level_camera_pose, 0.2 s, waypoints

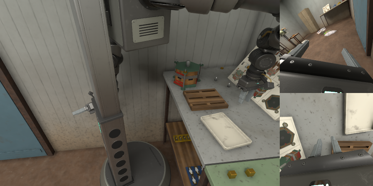R 477 481 601, 0 100 0, -96 0 -30, 31. L -445 674 770, -89 14 -43, -25 63 73, 110. Base. Camera 1422, -3 57 82, 100 5 0
R619620400500600500404500470031 L389669442411514457475563573110 B500500500

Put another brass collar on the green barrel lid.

R619620401500600500404500470031 B506500523
